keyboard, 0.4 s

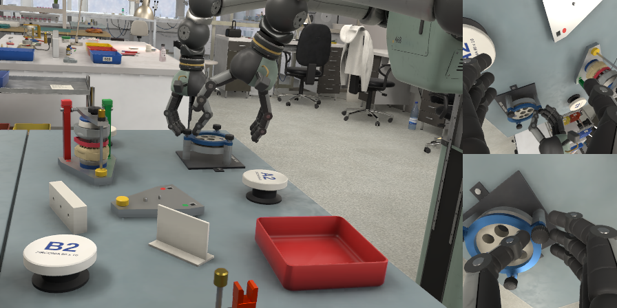R -86 296 1250, 0 100 0, -98 0 19, 22, tips 0 -21 145, 23 19 146, 0 19 147, -23 20 146. L 10 207 997, -38 91 18, -92 -36 -13, 109, tips 0 64 145, 23 -63 146, 0 -63 146, -23 -63 146. Base. Camera 1241, 2 27 96, 100 -8 0

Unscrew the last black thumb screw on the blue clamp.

R> d1 s1 q36 x18 thumb 0 7 -2 index 0 -3 -1 middle 0 -4 -2 ring 0 -4 -1 L> x1
